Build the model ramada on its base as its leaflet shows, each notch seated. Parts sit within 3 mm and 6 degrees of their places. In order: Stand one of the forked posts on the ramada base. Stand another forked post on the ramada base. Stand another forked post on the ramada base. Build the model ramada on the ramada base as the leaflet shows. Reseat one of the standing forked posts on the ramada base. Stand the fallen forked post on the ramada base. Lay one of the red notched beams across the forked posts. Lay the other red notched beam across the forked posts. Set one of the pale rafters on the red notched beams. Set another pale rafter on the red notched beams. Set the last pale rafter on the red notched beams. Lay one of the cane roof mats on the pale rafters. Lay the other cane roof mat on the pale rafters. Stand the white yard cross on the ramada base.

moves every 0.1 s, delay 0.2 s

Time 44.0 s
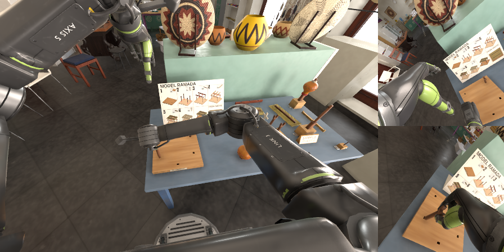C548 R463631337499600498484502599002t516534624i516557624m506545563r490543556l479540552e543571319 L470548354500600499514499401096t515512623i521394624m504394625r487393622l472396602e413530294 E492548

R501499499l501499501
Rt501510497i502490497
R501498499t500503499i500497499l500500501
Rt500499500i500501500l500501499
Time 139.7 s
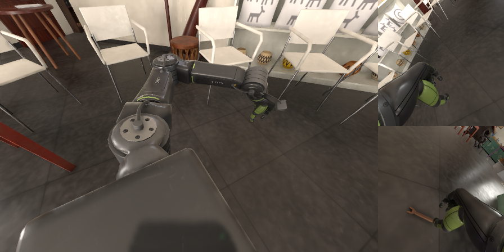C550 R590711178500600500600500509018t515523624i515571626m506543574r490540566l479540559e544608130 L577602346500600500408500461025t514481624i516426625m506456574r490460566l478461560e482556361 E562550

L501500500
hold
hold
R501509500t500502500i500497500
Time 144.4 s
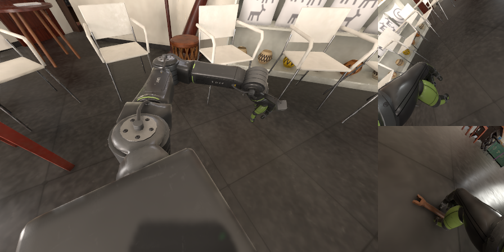C550 R593741177500600501599500516013t515527625i515566625m506543574r490540566l479540559e543625155 L578602346500600500408500461025t514481624i516426625m506456574r490460566l478461560e483556361 E562550

Rt500505500i501493500
Rt500506499i501491499
R499501500500499501500t500502499i501494498
Rt500507497i501489496m500500499r500500499l500500499
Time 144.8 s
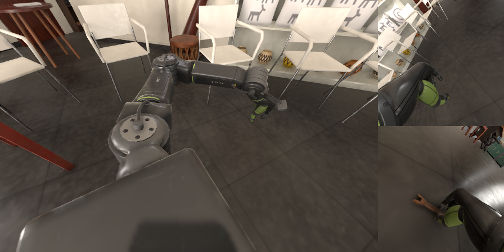C550 R593740177500600500599499516003t515535625i516563627m506543574r490540566l479540559e542625155 L578602346500600500408500461025t514481624i516426625m506456574r490460566l478461560e483556361 E562550

Rt501513496i502484495m500500497r500500497l500500497
Rt502517494i503483494
Rm500500497r500500497
Rm500500497r500500497l501501498
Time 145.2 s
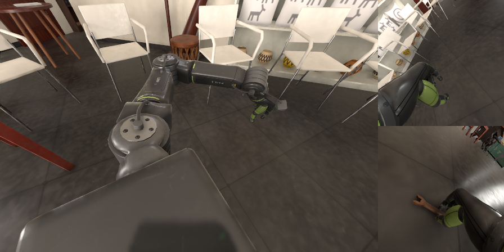C550 R592741177500600501599500517002t515535624i515560626m506543573r490540565l479540558e542625155 L577602346500600500408500461025t514481624i516426625m506456574r490460566l478461560e482556361 E562550

Rt501515495m500500497r500500497l501501498
Rm500500497r500500497l501501498
Rt502515495m500500497l501498499
Ri501487496
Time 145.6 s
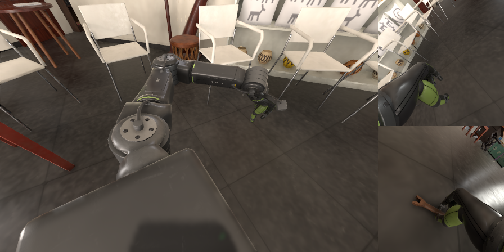C550 R592741177500600500599500517001t515536624i516560626m507544569r490540562l479540556e542625155 L578602346500600500408500461025t514481624i516426626m506456574r490460566l478461560e482556361 E562550

Rm500500499
Rl501499500
hold
hold
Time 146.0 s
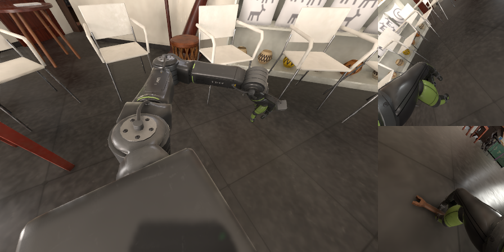C550 R592741177500600500599500517001t515536624i516560626m507544566r490540560l479539554e542625155 L578602346500600500408500461025t514481624i516426625m506456574r490460566l478461560e483556361 E562550

hold
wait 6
R500497500
R500493500
R501491499
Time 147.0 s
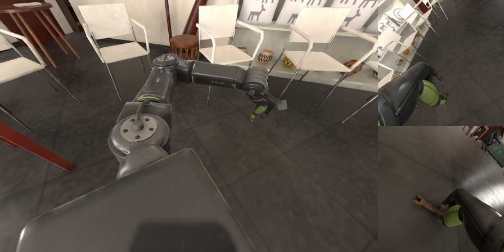C550 R592741177500600501599500517001t515536624i515560626m507544566r490540560l480538554e542625155 L578602346500600500408500461025t514481624i516426625m506456574r490460566l478461560e483556361 E562550

R501490499
R501488500
R500484500
R501479500
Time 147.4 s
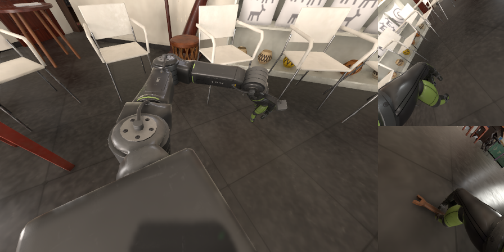C550 R592737177500600500599500517001t515536624i515561626m507544566r490540560l480538554e541623150 L577602346500600500408500461025t514481624i516426625m506456574r490460566l478461560e482556361 E562550

R501474499
R501468499
R500466500500500500500
R500468500
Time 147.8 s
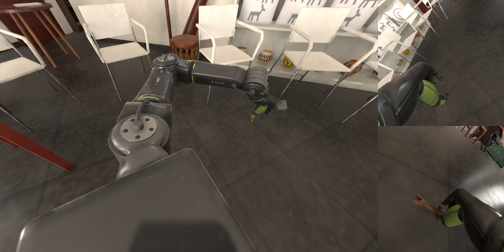C550 R593728177500600500599500517001t515536624i515561626m507544566r490540560l480538554e541618141 L577602346500600500408500461025t514481624i516426625m506456574r490460566l478461560e482556361 E562550

R500472500
R500480500
R500487500
hold
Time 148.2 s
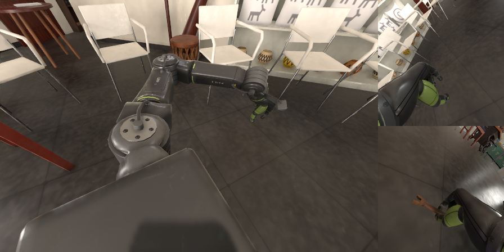C550 R592714177500600500599500517001t515536624i515561626m507544566r490540560l480538554e544609130 L577602346500600500408500461025t514481624i516426626m506456574r490460566l478461560e482556361 E562550

R500498500
R500499500
hold
hold
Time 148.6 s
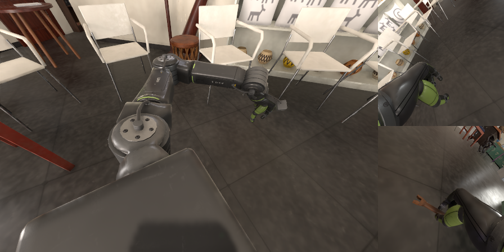C550 R592711177500600500599500517001t515536624i515561626m507544566r490540560l480538554e544606128 L577602346500600500408500461025t514481624i516426625m506456574r490460566l478461560e482556361 E562550

hold
L500499501
R500497500 L500497501
R500493500e503493500 L500493500e500493500
R500490500e502489501 L501490500e500489500
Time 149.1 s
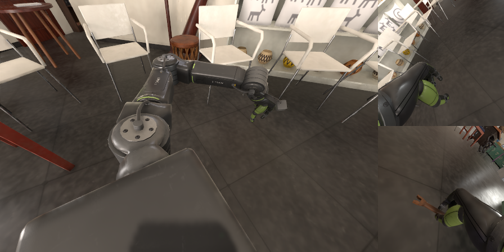C550 R592711177500600500599500517001t515536624i515561626m507544566r490540560l480538554e544606128 L577601346500600500408500461025t514481624i516426625m506456574r490460566l478461560e482556361 E562550

R501488500e500487501 L501487500e500486500
R500485500e500485501 L500486500e500485500
R501481500e500481500 L500482500e500482500
R500478500e500479499 L501479500e500479500
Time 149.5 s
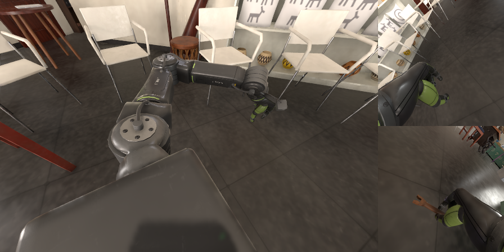C550 R592711177500600500599500517001t515536624i515561626m507544566r490540560l480538554e545607128 L577601346500600500408500461025t514481624i516426625m506456574r490460566l478461560e482556361 E562550

R500476500e501478498 L501476500e501478500
R500475500e501477497 L500474500e500479500
R500477500e501479499 L500477500e500480500
R500479500e500480500 L500480500e500480500
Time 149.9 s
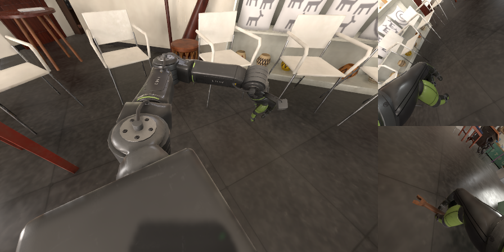C550 R592709177500600500599500517001t515536624i515561626m507544566r490540560l480538554e545607128 L577600346500600500408500461025t514481624i516426625m506456574r490460566l478461560e482556361 E562550

R500480500e500480500 L501480501e500480500
R500480500e500480500 L501480501e500480500
R500479500e500480500 L501479500e500480500
R500480500e500481501 L500480500e500480500
